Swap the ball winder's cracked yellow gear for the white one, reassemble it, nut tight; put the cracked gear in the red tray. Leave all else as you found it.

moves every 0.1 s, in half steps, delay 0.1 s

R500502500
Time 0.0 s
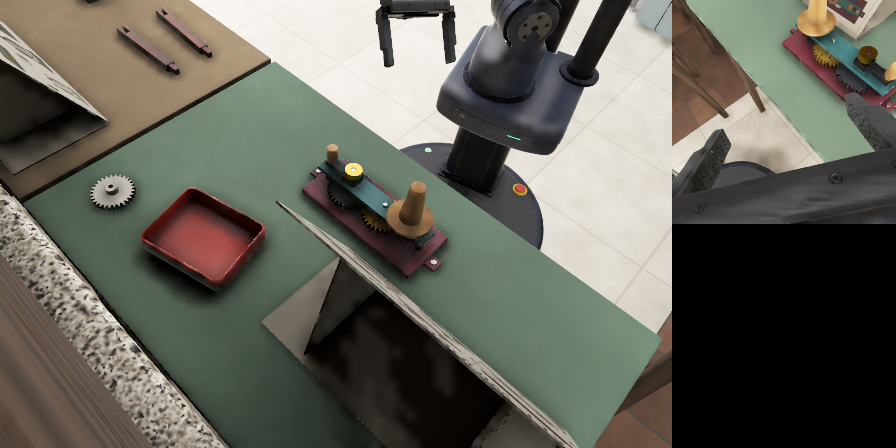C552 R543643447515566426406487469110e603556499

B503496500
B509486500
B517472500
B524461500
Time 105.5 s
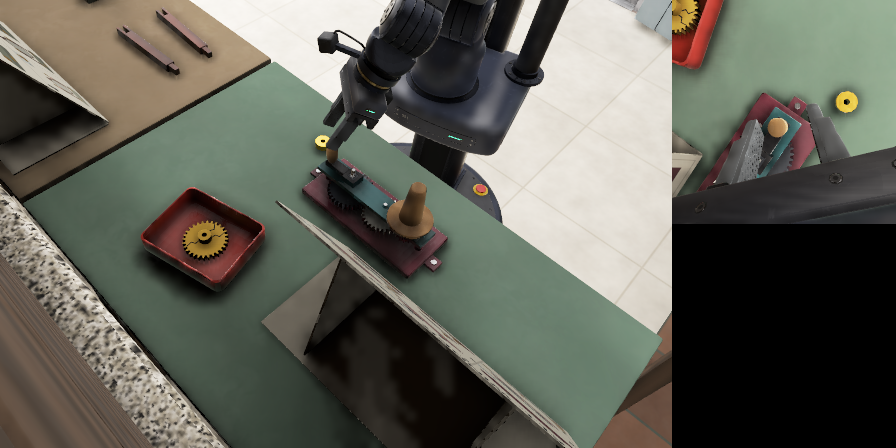C552 R504657418459591497490499599043e562557482

R490526570505482471500
R494544558505482471500
R496560543506480472500
R499566529507482474500
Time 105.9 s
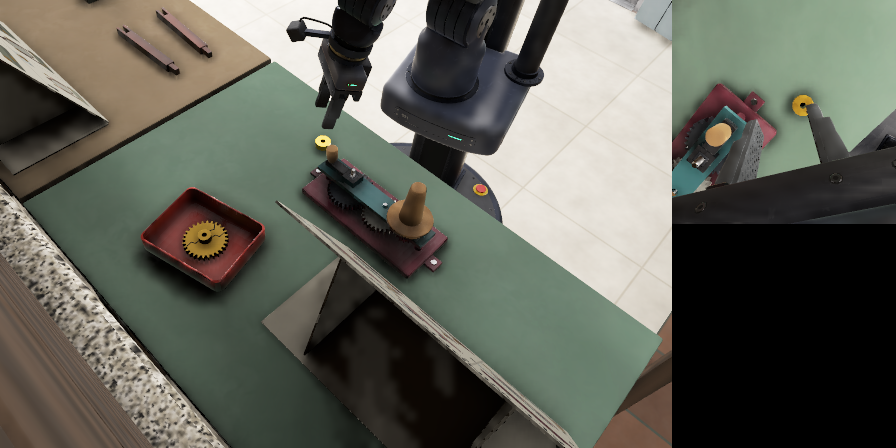C552 R502662432480598496476499597043e561557487

R503560517505486478500
R504548507504488483500
R502536503504492488500
R501520502502496492500
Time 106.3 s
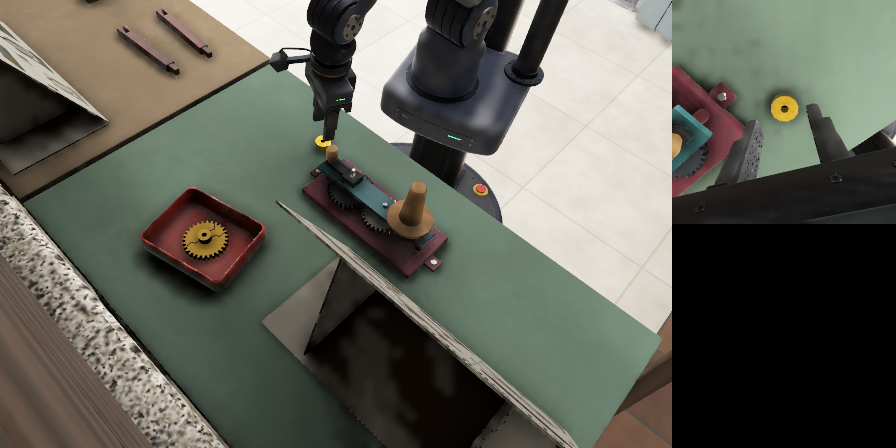C552 R502674437497600498465500594043e551559480

hold
R500502500
hold
R500504500
R500516500
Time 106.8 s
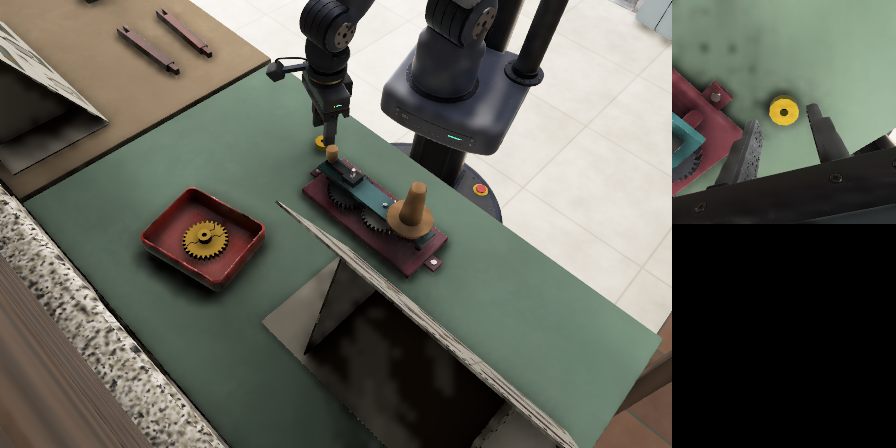C552 R503677437501600499463501593043e548560478

R500532500
R500536500
R501532502
R501520502
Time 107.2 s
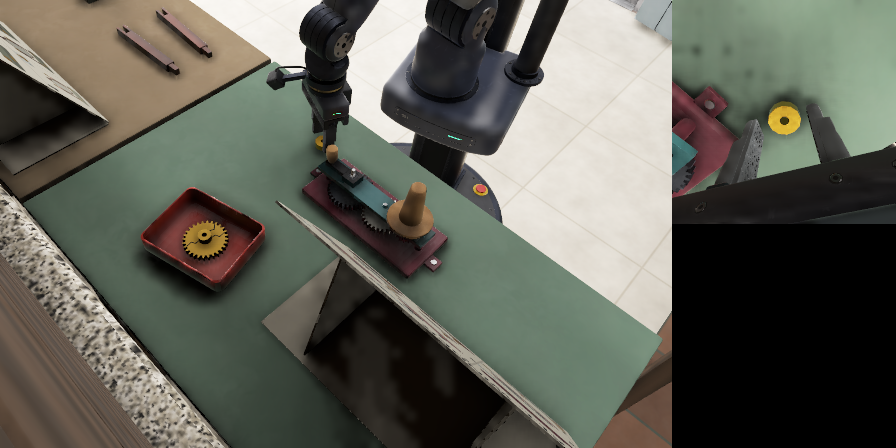C552 R502682437501600499463501593043e545562475

hold
hold
R500502500501498502460
R500502500501498502460
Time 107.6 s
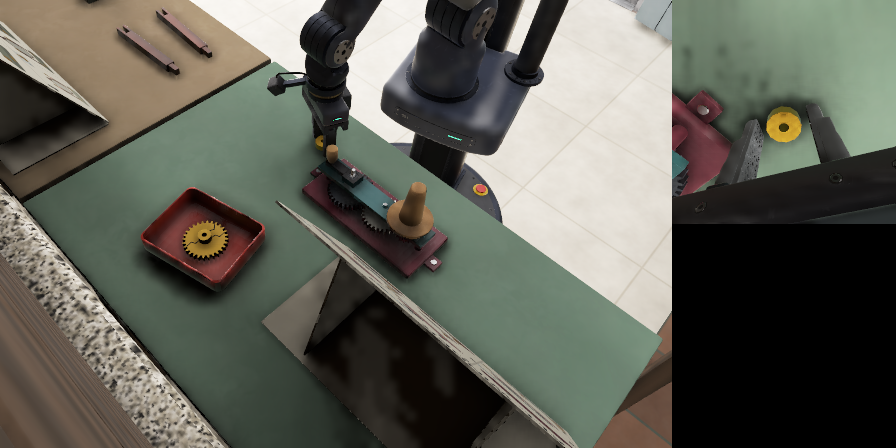C552 R503684437500600499463501593043e544562474

R500502500500500500460
R500502500500500500466
hold
hold
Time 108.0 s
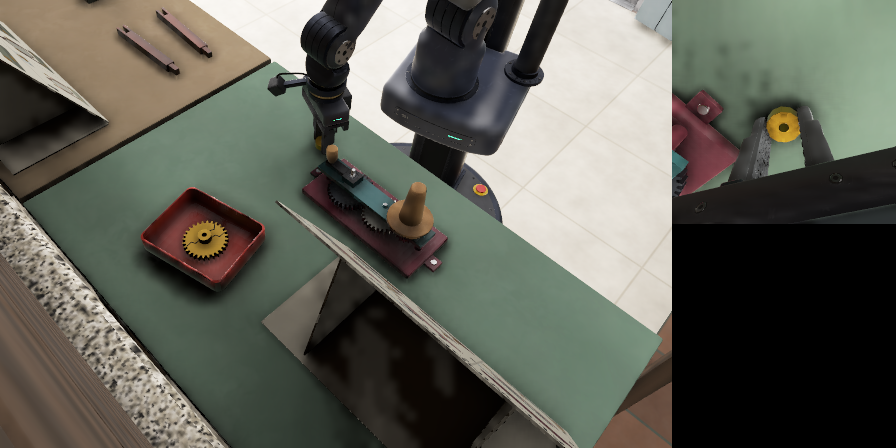C552 R503684437500600500463500593027e544562474

R500500500
R500488500
R500474500
R500470500
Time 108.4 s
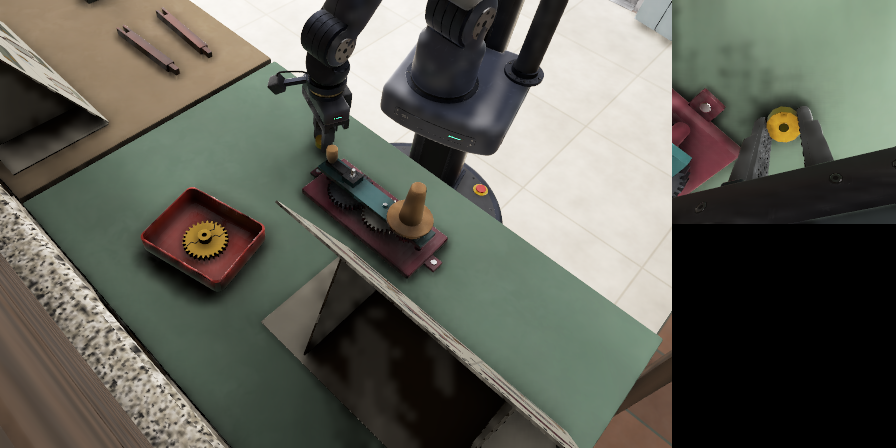C552 R503682437500600500462500593027e545562475

R501472502
R501484502
hold
hold
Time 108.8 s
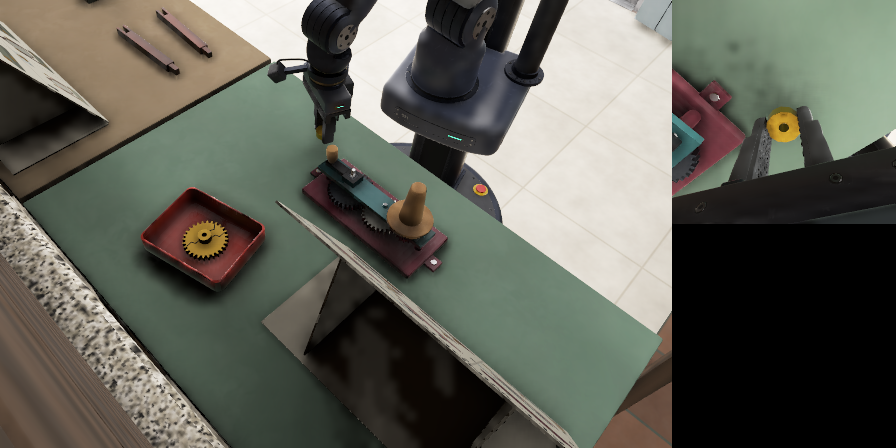C552 R503677437500600500462500593027e548560478

R499480498499496498500
R501458494500490500500
R506440484500484500500
R512432471500478500500
